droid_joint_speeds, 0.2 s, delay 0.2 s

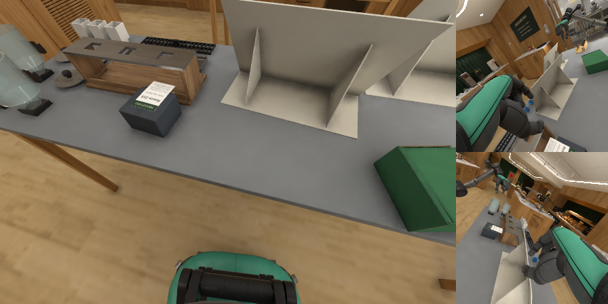R joints 82 66 -21 86 126 -90 -29, 500 -304 368, 8 49 -87, 44 77 47, 10, tips 15 29 125, 15 65 126, 6 43 74, -9 40 66, -21 39 60. L joints 76 52 -3 87 111 -100 -22, 502 301 364, 8 -48 -87, -46 76 -46, 31, tips 15 -15 124, 15 -78 125, 6 -44 74, -10 -40 66, -22 -39 60. Torso joints 140. Base. Head 6 42. Camera 195 10 400, 53 8 -84, 10 -99 -3

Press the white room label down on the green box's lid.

[0.00, 0.00, 0.00, 0.00, 0.00, 0.00, 0.00, 0.89, 0.000, 0.000, 0.000, 0.000, 0.000, 0.000, 0.000, 0.000, 0.000, 0.000, 0.000, 0.000, 0.000, 0.000, 0.000, 0.00, 0.00, 0.00, 0.00, 0.00, 0.00, 0.00, 0.68, 0.000, 0.000, 0.000, 0.000, 0.000, 0.000, 0.000, 0.000, 0.000, 0.000, 0.000, 0.000, 0.000, 0.000, 0.000, 0.000, 0.056, 0.184, 0.00, 0.00, 0.00]
